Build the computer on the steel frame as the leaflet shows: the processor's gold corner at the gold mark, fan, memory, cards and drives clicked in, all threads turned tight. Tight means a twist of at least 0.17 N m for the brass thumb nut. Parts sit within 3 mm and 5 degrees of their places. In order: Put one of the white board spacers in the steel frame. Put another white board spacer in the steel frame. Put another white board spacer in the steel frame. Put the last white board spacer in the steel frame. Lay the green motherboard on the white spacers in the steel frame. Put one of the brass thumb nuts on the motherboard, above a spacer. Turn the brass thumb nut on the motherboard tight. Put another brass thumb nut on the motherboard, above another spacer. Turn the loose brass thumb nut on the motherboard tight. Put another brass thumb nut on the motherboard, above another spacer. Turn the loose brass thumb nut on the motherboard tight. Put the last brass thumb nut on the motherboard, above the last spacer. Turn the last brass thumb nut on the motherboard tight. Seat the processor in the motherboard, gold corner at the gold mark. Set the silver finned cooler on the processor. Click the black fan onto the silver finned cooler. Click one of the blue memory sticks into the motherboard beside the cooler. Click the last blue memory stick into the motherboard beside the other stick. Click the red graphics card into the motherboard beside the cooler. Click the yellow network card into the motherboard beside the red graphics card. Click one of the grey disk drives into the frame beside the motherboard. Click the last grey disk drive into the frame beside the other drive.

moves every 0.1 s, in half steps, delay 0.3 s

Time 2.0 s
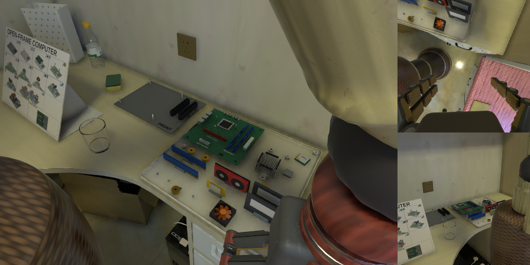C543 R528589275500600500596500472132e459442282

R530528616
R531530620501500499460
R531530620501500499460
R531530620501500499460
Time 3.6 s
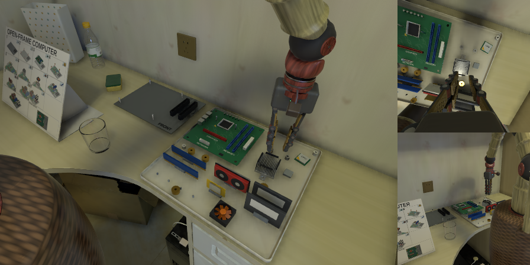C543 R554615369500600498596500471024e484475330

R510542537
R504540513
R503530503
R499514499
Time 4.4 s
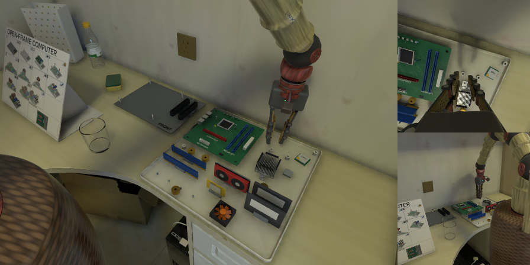C543 R559629388500600499596500471024e489494343

hold
hold
hold
hold
hold
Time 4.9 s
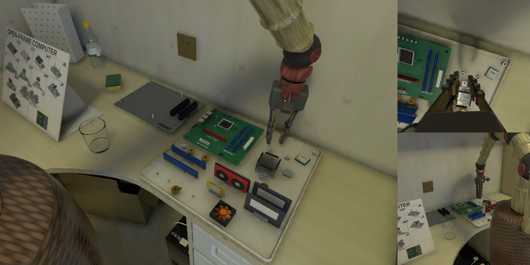C543 R559629388500600500596500471024e489494343

R494492497
hold
hold
hold
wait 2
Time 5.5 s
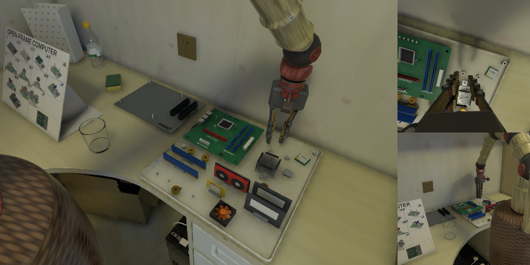C543 R559628388500600500596500471024e489493343

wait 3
R497512500
R496530501
R494546500501500501500
R497546500
R497538497
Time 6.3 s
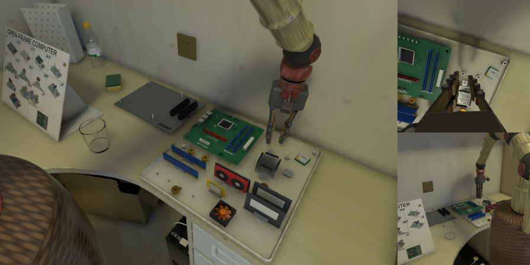C543 R559630388500600500596500471024e490496343

R496522498501500499485
R496508498
R496502498
hold
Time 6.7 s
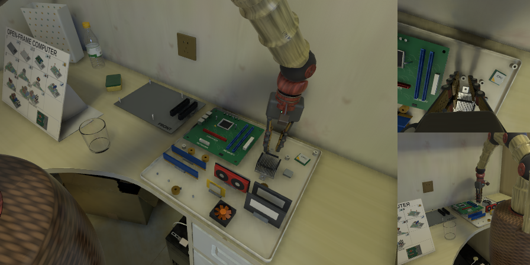C543 R559640388499600500596501471024e491502344

hold
hold
hold
hold
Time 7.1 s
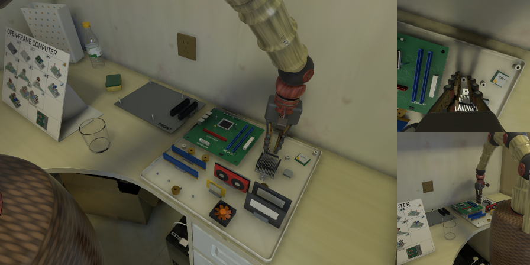C543 R558641388500600501596500471012e491503344

hold
R496476498
R493454501
R477434507
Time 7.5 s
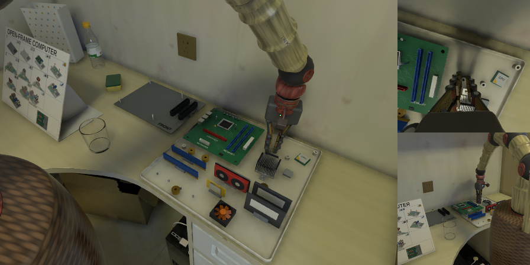C543 R558641388500600500596500471011e491503344

R454432515
R425448528
R400470539
R386490544
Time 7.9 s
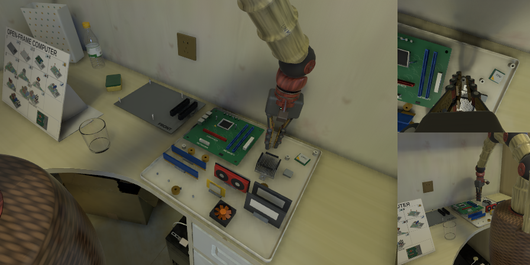C543 R557634389500600501596500471011e489496344

R385492545
R383496544
R383494544500500500500
R383494544
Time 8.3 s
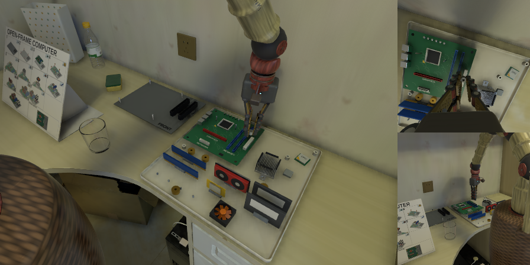C543 R535627397501600501596500471011e476483350

R383494544
R383496544
R385496546
R385496546
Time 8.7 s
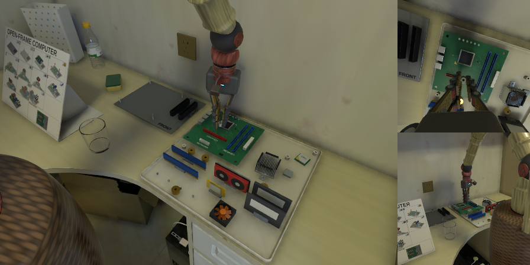C543 R511626407501600500596499471011e463477356

R385494546
R388494543
R392496542
R402498535
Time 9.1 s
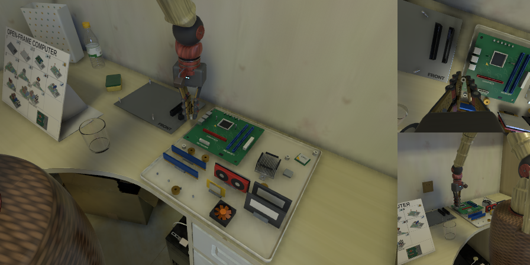C543 R490626416501600500596499471011e453475361

R415498531
R438510524
R455522516
R477530507
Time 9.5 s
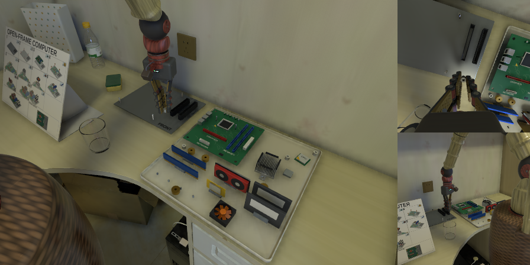C543 R465626425501600500596499471011e438473368

R491526502
R499514499
R501502499500500500500
hold
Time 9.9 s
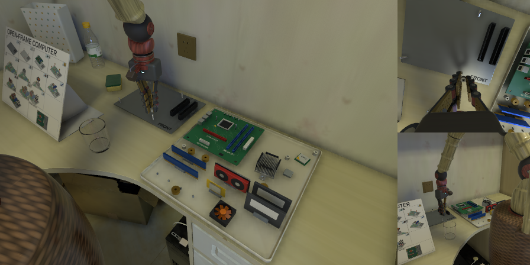C543 R456631429500600500596500471011e435477371

R500496497
hold
hold
R501498499
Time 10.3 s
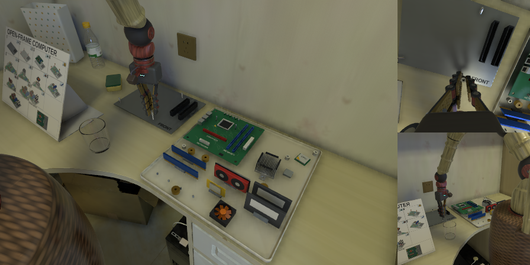C543 R456633429500600500596500471011e435478372

R503498497
hold
hold
R501496499
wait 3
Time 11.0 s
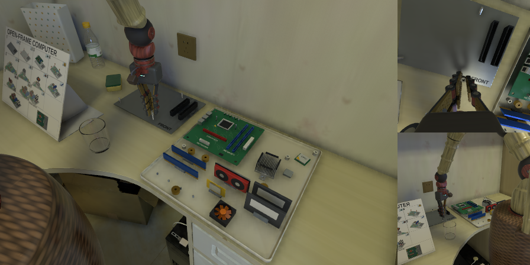C543 R457633429500600500596500471011e435478372

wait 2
R499496499
R497498500
R496498501
R497498503
R497498503
hold
R499498499
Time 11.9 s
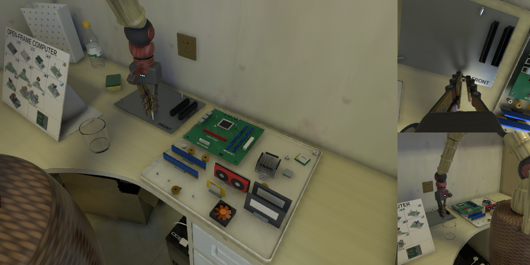C543 R456633429500600500596500471011e435478372

hold
R499500499
R500504500
R501508499
R500510497
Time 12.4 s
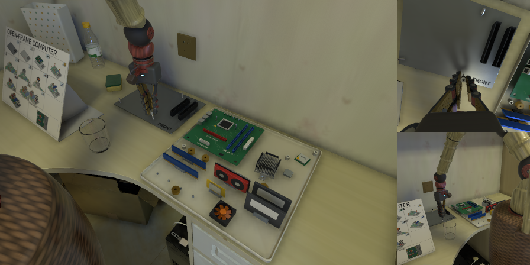C543 R456633430500600500596500471011e435478372

R500510497
R500508497
R500508497
R500508497
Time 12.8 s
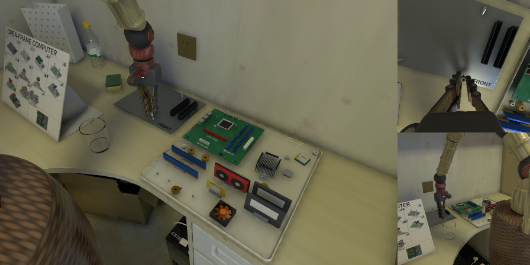C543 R456636430500600500596500471011e435480373

R500508497
R501508499
R501510499
R500506497
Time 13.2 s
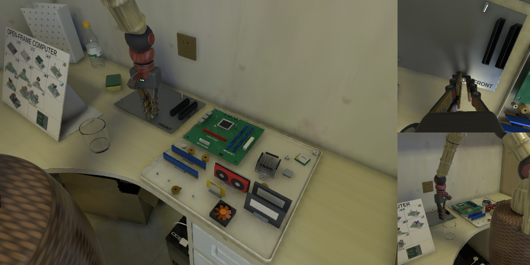C543 R456638430500600500596500471011e435482374

R500502497
hold
hold
R499498496501500501495
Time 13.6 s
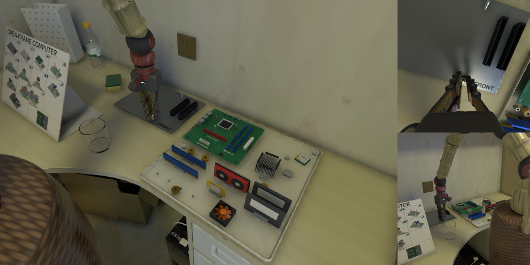C543 R456640430500600500596500471011e436484375

R499498493
R498498489
R496498484
R494498476
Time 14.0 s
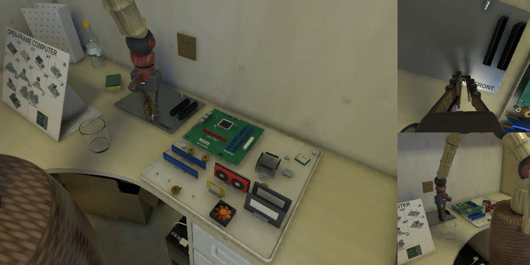C543 R456640430500600501596500471011e436483375

R492498467
R489498458
R487500453
R487502450
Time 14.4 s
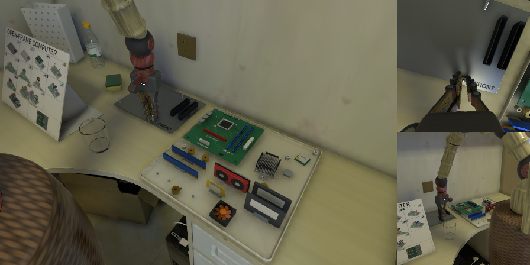C543 R456640429501600503596500471010e436482373

R484504444
R484504444
R487502447
R488502454
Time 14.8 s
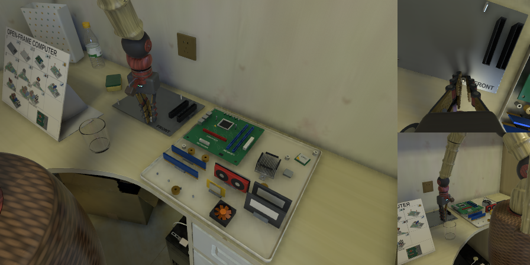C543 R454640425501600504596500471010e435479371

R491504460
R494504473
R496504484
R498504489
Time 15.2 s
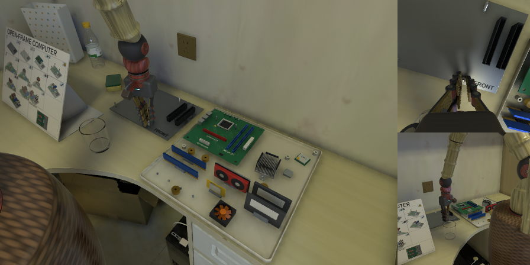C543 R453639421501600504596500471010e435478370

hold
hold
R501498499500500500500
hold
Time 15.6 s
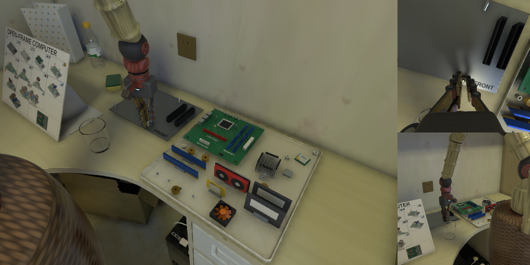C543 R453640421500600502596500471010e435479371

hold
hold
R500496500500500500510
R500496500500500500509
hold
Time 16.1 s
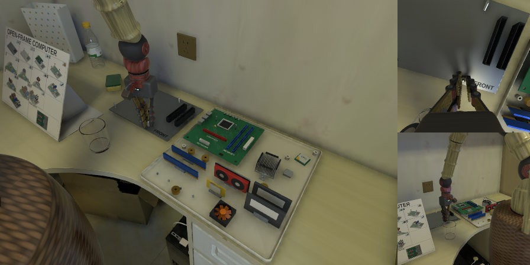C543 R453640421500600502596500471010e435479371

hold
hold
hold
hold
hold
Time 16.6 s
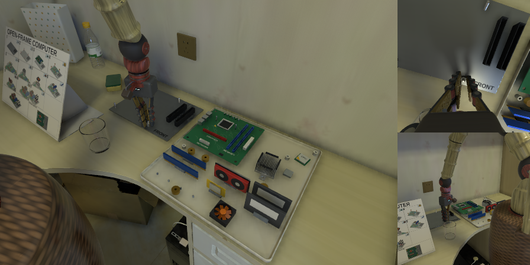C543 R453640421500600502596500471019e435479371

R500480492497500500500
R502458487496500501503
R516436488499502501500
R536430483500504500500
R571442474500508500500
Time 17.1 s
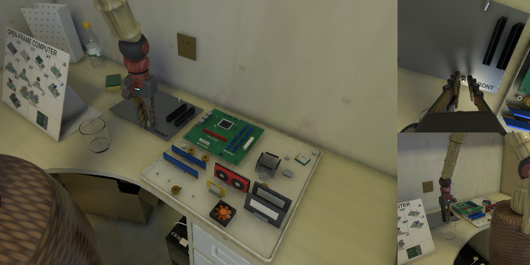C543 R453638420500600501596500471019e435476369

R599466464499510501500
R617484459499512501500
R619492459499514499500
R619494459499516499500
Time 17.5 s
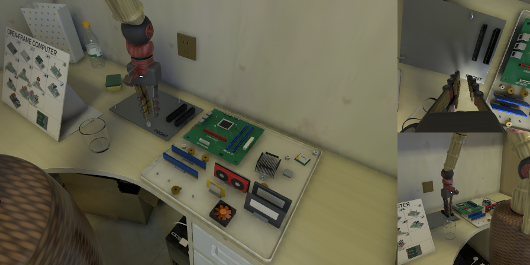C543 R460626417500600501595500468020e437469363

R618494457499516499500
R618494457500518497500
R617494459500518497500
R618494460500518497500
